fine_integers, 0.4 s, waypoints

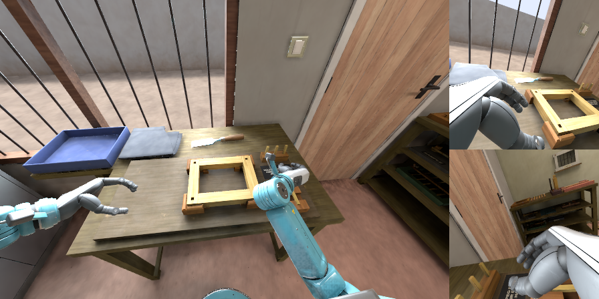R 473 -300 152, 84 -20 -50, -24 -97 -1, 25, tips 15 26 124, 21 66 125, 4 67 125. L 407 230 180, -4 -82 -58, -100 5 0, 56, tips 15 -11 124, 21 -82 126, 4 -82 126. Base. Head -9 43. Camera 148 -12 576, 72 -11 -68, -15 -99 0
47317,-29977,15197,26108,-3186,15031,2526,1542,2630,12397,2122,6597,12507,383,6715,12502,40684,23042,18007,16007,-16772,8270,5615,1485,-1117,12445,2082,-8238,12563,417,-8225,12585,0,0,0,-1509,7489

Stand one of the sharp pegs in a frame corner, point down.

56957,-29035,14599,26629,-913,16039,2544,1519,2628,12462,2144,6662,12555,382,6695,12553,40688,23035,17999,16009,-16773,8265,5614,1470,-1130,12446,2078,-8256,12563,372,-8290,12581,8,-7,0,-1514,7491
